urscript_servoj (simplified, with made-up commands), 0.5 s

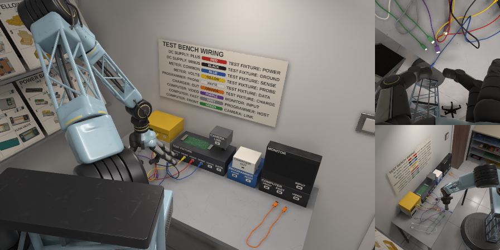R joints -45 49 -40 125 61 30 32, 568 81 164, -1 -6 -100, 27 -96 6, 22, tips 0 -24 158, 30 123 158, 0 22 160, -30 123 158. Torso joints 677. Base. Camera -403 -237 975, 85 12 -52, 15 -99 2
servoj([-0.7781, 0.8504, -0.7016, 2.1735, 1.0570, 0.5246, 0.5634])
rq_move(218)
set_thumb([0.000, -0.024, 0.158])
set_index([0.030, 0.123, 0.158])
set_middle([0.000, 0.022, 0.160])
set_ring([-0.030, 0.123, 0.158])
set_torso([0.677])
set_base([0.000, 0.000, 0.0000])

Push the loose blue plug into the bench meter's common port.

servoj([-0.7804, 0.8871, -0.6763, 2.2913, 1.3509, 0.4742, 0.8349])
set_thumb([0.000, -0.025, 0.158])
set_index([0.030, 0.125, 0.157])
set_middle([0.000, 0.022, 0.161])
set_ring([-0.030, 0.125, 0.156])
set_torso([0.678])
